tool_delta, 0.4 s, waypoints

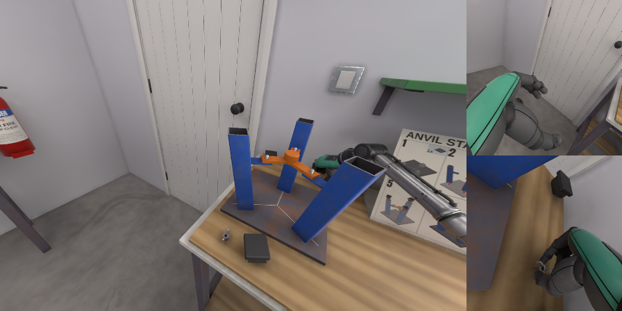R 386 382 509, 25 95 19, -63 1 78, 4, tips 15 34 123, 16 61 124, 7 45 63, -10 42 57, -22 41 52. L -429 232 28, 68 58 45, 48 11 -87, 72, tips 15 -4 124, 23 -90 125, 7 -90 126, -10 -40 66, -22 -39 59. Base. Head -15 16. Camera 412, 3 50 87, 100 -6 0

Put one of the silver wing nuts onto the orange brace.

R501487459506494488496t500502499i500496499m500500502r500501500l500500501 L500500500500500500501t500500500i501500500m500500500r500500500l500500500 B500500500
